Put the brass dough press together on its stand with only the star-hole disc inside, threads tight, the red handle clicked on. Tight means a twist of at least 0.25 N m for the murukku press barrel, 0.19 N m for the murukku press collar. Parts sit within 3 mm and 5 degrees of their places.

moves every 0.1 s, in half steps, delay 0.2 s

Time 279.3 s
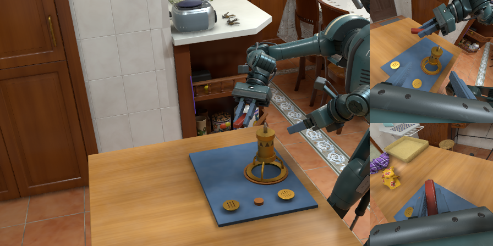C526 R527664580454558433418500557021e553653689 L562658554447556564577500564090e643664480

R554510529500514500500
R536512519499510498500
R516510508501504497500
R505506502
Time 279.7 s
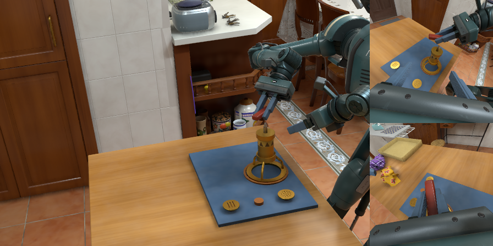C526 R540665588446558439425500566021e554655691 L562658554447556564577500564090e643664480

hold
hold
R497506499
R495512498
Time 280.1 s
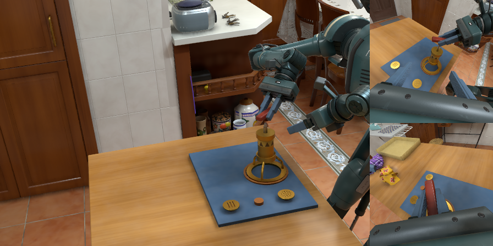C526 R542666588446558440426500567021e554655691 L562658554447556564577500564090e643664480

R497516499
R500516500
R500516500
R500514500
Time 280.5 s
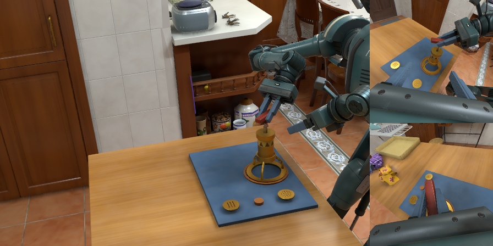C526 R541669588446559440426500567021e555657691 L562658554447556564577500564090e643664480

R500510500
hold
hold
hold
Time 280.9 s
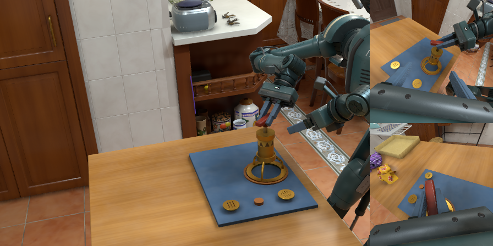C526 R541671588446559440426500567021e556659692 L562658554447556564577500564090e643664480

R500504500
R500508500
R500510500
R500512500 L500500500
R500518500
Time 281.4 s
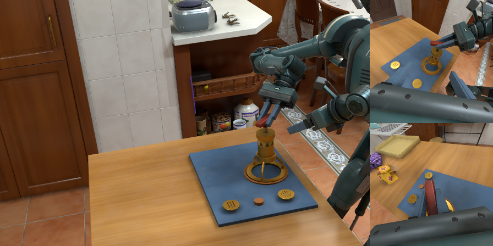C526 R541672588446558439426500567021e556659692 L562658554447556564577500564090e643664480

R500520500
R500522500502500499500
hold
hold
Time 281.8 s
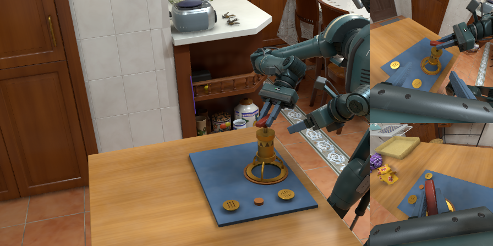C526 R541672588445557439426500567021e556660692 L562658554447556564577500564090e643664480

hold
R499512498
R499502498
R499494498
R500486500e495484498
